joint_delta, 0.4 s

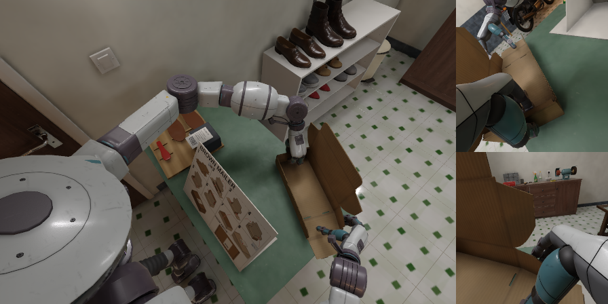R joints 37 54 -16 117 41 -51 68, 702 -288 845, 23 55 -80, 94 -34 3, 84, tips 21 -9 153, 30 96 155, 6 95 154. L joints 109 28 -93 74 111 -69 -70, 786 37 836, 5 13 -99, 33 93 14, 4, tips 21 -46 152, 30 -70 152, 5 -72 152. Torso joints 422. Base. Camera 308 -216 1735, 26 44 -86, 79 -61 -7

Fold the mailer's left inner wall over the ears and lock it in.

R543447458515450426525485t500515500i500502500m500497500 L497498500495501501496496t503480493i500510496m500505498 B500500500
